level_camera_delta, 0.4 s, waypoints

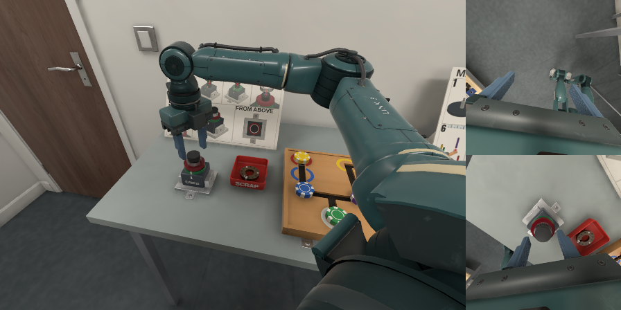R -102 309 420, 0 100 0, 70 0 71, 53. L -495 208 -55, 0 100 0, 79 0 61, 110. Base. Head -37 38. Camera 1280, 0 62 79, 100 0 0

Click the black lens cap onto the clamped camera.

R538462473500500500500 L500500500 B500500500 E501500
